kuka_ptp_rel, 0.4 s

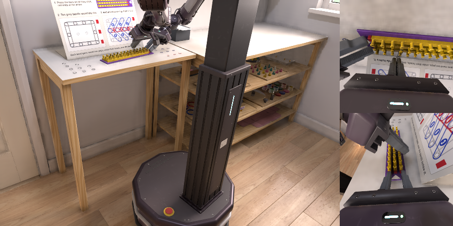R joints 27 14 -1 19 -77 -19 132, 430 -121 820, 1 82 -58, 100 0 1, 27. L joints 0 -7 -49 67 42 -32 12, 459 -44 843, 66 0 -75, 1 100 1, 1. Torso joints 922. Base. Camera -565 760 1216, 58 -63 -51, -71 -70 7

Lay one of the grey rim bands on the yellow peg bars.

R: PTP_REL {A1 0.04, A2 -0.01, A3 -0.01, A4 -0.06, A5 0.01, A6 0.00, A7 -0.02}
L: PTP_REL {A1 -0.41, A2 0.92, A3 0.64, A4 0.37, A5 -1.00, A6 0.44, A7 0.46}
L: GRIP(4.7)
